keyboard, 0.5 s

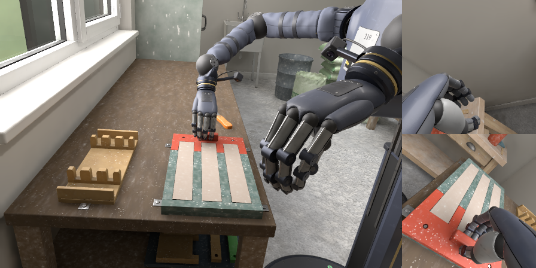R 52 429 927, 0 100 1, 1 1 -100, 14, tips 16 34 126, 22 63 125, 3 63 124, -13 76 122, -27 78 109. L 121 206 338, -20 97 -16, 90 25 37, 27, tips 15 -26 125, 21 -68 125, 4 -68 125, -12 -69 122, -28 -70 109. Base. Camera 1325, 3 42 91, 100 -6 0

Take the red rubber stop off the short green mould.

R> a16 r38 w28 e4 x14 L> x1
